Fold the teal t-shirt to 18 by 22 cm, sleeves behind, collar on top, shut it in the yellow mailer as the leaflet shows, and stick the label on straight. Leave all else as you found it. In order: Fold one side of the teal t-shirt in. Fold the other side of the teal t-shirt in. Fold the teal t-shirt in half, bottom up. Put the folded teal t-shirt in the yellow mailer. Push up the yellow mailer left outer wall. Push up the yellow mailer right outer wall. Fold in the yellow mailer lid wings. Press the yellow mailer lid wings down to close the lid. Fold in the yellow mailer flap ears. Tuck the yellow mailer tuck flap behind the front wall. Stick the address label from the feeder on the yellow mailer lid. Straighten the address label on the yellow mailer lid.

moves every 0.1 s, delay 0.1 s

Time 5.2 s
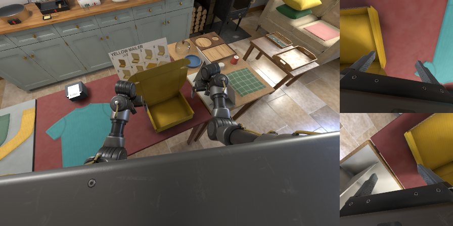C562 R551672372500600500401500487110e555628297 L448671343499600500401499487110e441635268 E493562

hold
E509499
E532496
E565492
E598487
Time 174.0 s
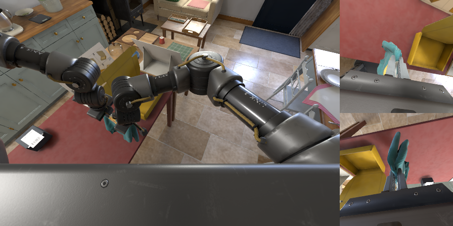C560 R445639315466591524459509409008e523566322 L420639327482597518541491591008e384536318 E500560

L496500499500501501500
hold
R502500500500500501500
hold
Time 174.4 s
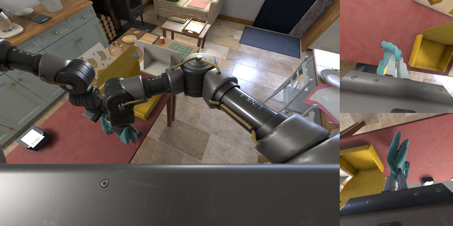C560 R443639314467591524458509410008e521566321 L417639326482597518542491590008e381537316 E500560

hold
hold
hold
hold
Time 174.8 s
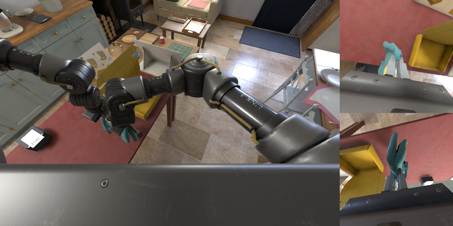C560 R443639314466591524458509410008e521566321 L417639326481597518542491590008e382537316 E500560

hold
hold
hold
hold
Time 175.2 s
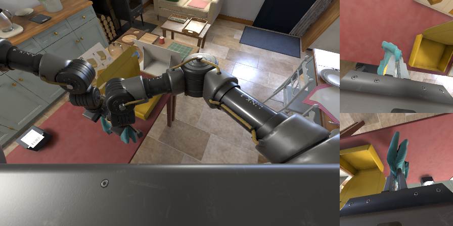C560 R442639314466591524458508410008e521566321 L417639326481597518542491590008e381537316 E500560

hold
hold
hold
hold
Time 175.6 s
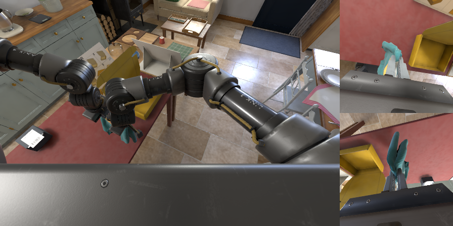C560 R443639314466591524458509410008e521566321 L417639326481597518542491590008e381537316 E500560

hold
hold
hold
hold
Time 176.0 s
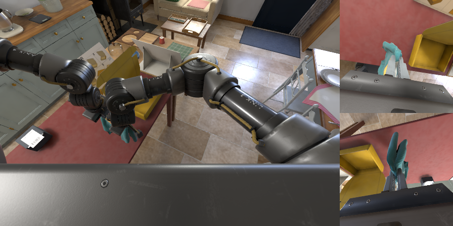C560 R443639314466591524458509410008e521566321 L417639326481597518542491590008e381537316 E500560

hold
hold
hold
hold
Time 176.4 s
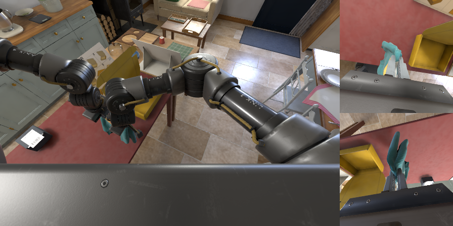C560 R442639314466591524458509410008e521566321 L417639326481597518542491590008e381537316 E500560

hold
hold
hold
hold
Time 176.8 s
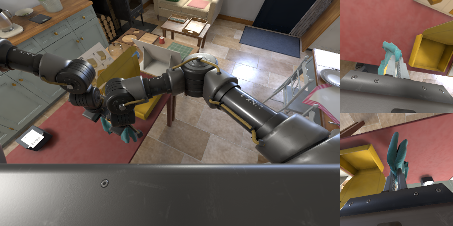C560 R443639314466591524458509410008e521566321 L417639326481597518542491590008e381537316 E500560

hold
hold
hold
hold
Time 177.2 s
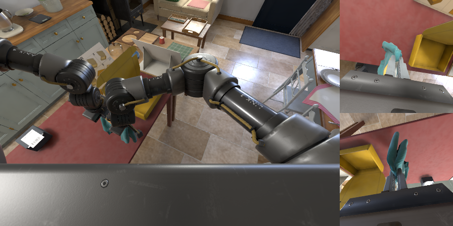C560 R442639314466591524458509410008e521566321 L417639326481597518542491590008e381537316 E500560

hold
R503499504501500501500 L504499504501500501500
R507499508501500502500 L507499508501500503500
R511499512501500503500 L511499512502499504500e526496515
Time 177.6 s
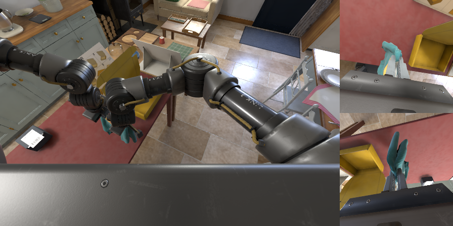C560 R443639314466591525458509410008e522567321 L417639327481596519542491590008e382537317 E500560

R512499515502500504500 L513499514502499505500
R513499516502500504500 L513498515502500505500
R512499514502500504500e522499509 L511498514502500505500
R509499512502500504500 L509499512502499504500
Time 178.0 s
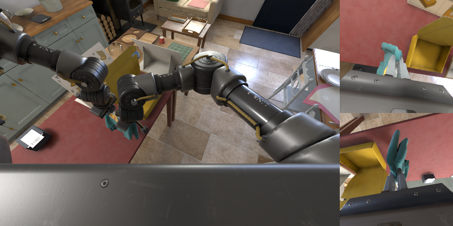C560 R447639320462588527458509410008e529567324 L421639332475595521542491590008e393535322 E500560

R507499509 L508500509502499504500
R504499506 L505500505
R502499502500500501500
hold
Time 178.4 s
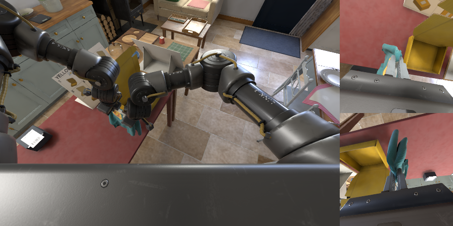C560 R450639324458586528458509410008e535568327 L425639336470593523541491591008e401535326 E500560

hold
hold
hold
hold
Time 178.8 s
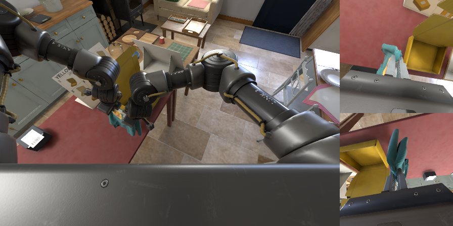C560 R450639324458586528458509410008e536568327 L425639336470593523541491591008e401535326 E500560

hold
hold
B504500500
B515500500
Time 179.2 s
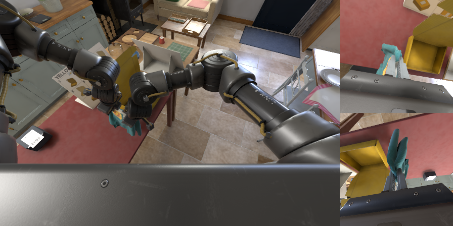C560 R450639324458586528458509410008e536568328 L425639337470593523541491591008e401535327 E500560

B529500500
L500502505 B541500500
B551500500
B558500500
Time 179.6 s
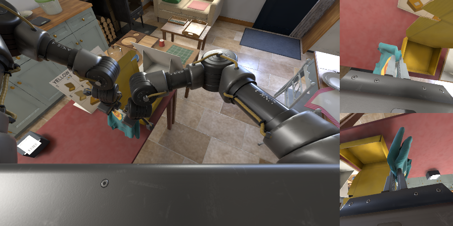C560 R450639324458586528458509410008e536568326 L425638337470592523541491591008e401535325 E500560

R500500502 B559500500
B555500500
B550500501
B540500501
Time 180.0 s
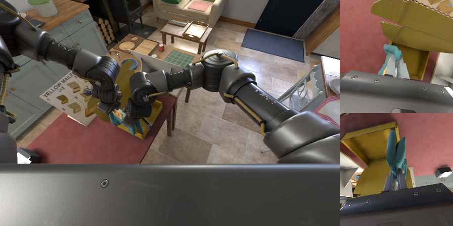C560 R450639324458586528458508410008e536568326 L425639336470593522541492591008e401535325 E500560

B527500500
B513500500
hold
hold
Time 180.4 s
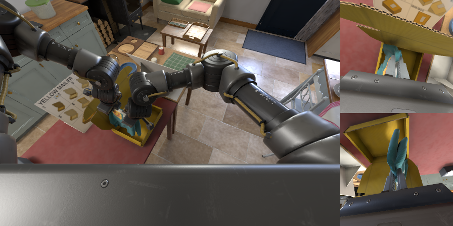C560 R450639323458586527458508410008e536567325 L425639336470593522541492591008e401535324 E500560

hold
hold
hold
hold
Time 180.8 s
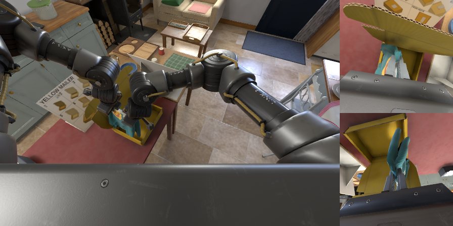C560 R450639324458586528458509410008e536568328 L425638337470593523541491591008e401535327 E500560

hold
hold
hold
hold
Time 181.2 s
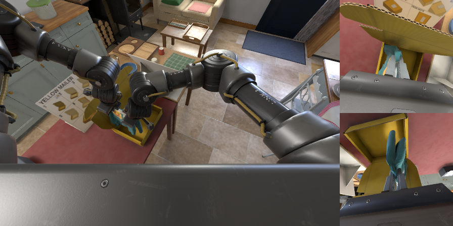C560 R450639324458586528458509410008e536568328 L425639337470593523541491591008e401535327 E500560

hold
hold
hold
hold
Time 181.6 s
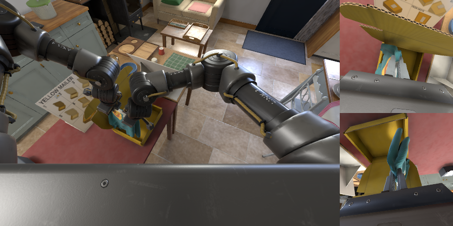C560 R450639324458586528458509410008e536568327 L425639336470593523541491591008e401535326 E500560

hold
hold
hold
hold
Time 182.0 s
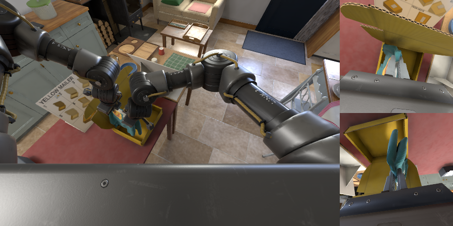C560 R450639324458586528458509410008e536568327 L425639337470593523541491591008e401535326 E500560

hold
hold
hold
hold
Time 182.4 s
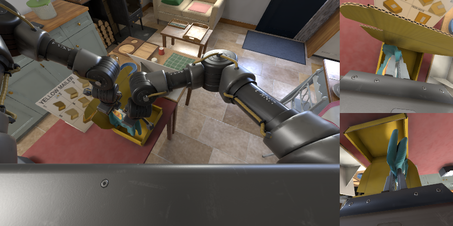C560 R450639324458586528458509410008e536568327 L425639337470593523541491591008e401535326 E500560

hold
hold
hold
hold
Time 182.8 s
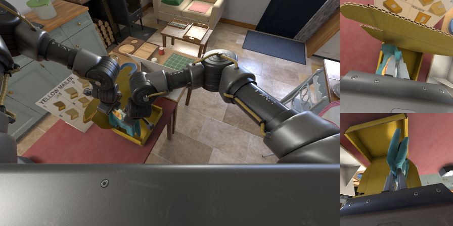C560 R450639324458586528458509410008e536568327 L425639336470593523541491591008e401535326 E500560

hold
hold
hold
hold
